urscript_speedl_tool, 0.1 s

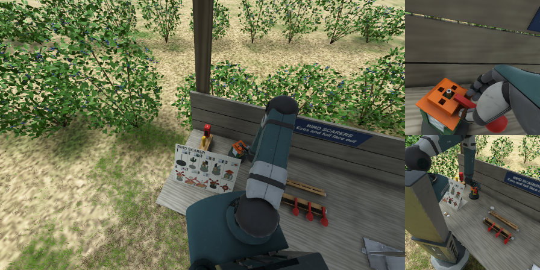R 303 886 540, -29 89 36, 81 3 58, 28, tips 15 25 125, 21 69 126, 4 68 125. Base. Camera 1051, 0 80 60, 100 0 0

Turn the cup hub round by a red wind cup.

speedl(in_tool([-0.010, 0.005, -0.010, 0.09, -0.48, -0.49]), a=5)
rq_move(180)
set_thumb([0.000, 0.000, 0.000])
set_index([0.000, 0.000, 0.000])
set_middle([0.000, 0.000, 0.000])
set_base([0.000, 0.000, 0.00])
